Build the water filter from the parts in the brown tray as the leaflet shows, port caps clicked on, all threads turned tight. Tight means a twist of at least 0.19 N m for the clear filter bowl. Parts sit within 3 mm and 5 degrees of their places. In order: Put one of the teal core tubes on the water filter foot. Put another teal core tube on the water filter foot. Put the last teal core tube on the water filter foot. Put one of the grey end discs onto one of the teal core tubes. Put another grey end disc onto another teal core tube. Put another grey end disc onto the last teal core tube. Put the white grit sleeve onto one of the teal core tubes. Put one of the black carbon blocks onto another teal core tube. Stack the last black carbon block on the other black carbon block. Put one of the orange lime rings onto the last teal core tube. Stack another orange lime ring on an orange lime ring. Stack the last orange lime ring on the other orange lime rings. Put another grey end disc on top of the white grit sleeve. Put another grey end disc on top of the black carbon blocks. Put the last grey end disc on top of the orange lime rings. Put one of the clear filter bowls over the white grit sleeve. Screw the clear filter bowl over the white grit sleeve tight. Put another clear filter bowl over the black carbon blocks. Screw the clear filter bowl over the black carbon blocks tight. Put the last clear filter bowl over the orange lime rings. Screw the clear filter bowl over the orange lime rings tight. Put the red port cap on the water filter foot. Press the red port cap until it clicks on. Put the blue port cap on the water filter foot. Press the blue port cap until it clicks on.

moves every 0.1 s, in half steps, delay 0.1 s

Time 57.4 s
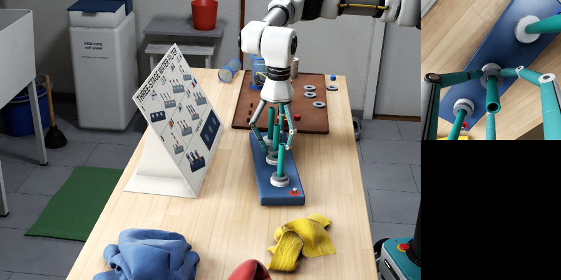C527 R542689606500600500599500514036t500478699i522513699m478513699e571610690

hold
hold
R503500499
hold
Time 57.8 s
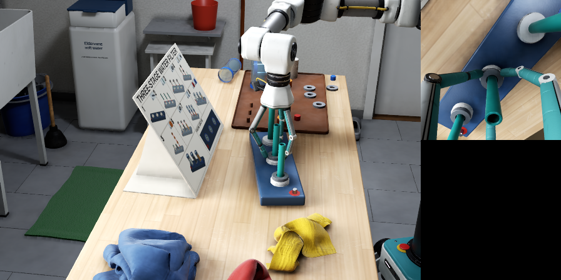C527 R542692606501600500599499514036t500478699i522513699m478513699e571612690

hold
Rt500505499i494497498m507497498
R503498499t500502500i498499500m502499500
R503496499t500499500i501500500m499500500
R503494499t500499500i501501500m499500500
R501482498t500498500i502501500m498501500
R501468498t500497500i502501500m498501500
R501442498t500493500i505502500m495503500
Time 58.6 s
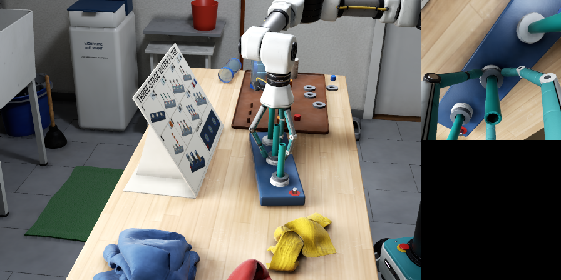C527 R543691606501600500599500514040t500476700i524514699m476514700e571612690

R503418499t500493500i504502500
R503388499t500495500m498502500
R505370503
R511368523
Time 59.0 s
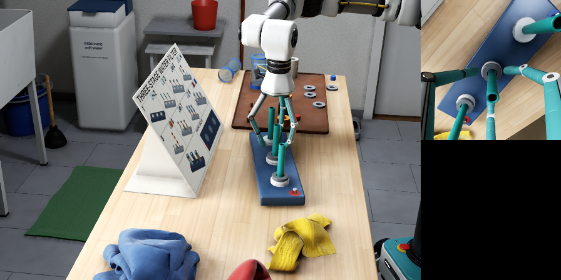C527 R542681606500600500599500514052t500468700i528516700m471516700e571606690

R520384551502502501500
R532422588502504501500
R541462616500508500500
R546492634500512500500
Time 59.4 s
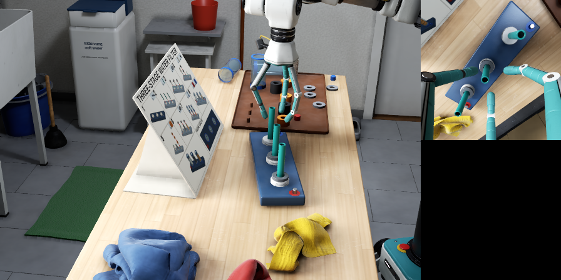C527 R544663612500600500599500513053t500467700i529516700m472517700e573597696

R549510642500514500500
R550516644501514498500
R551520643501514498500
R551522643501514498500e544516642
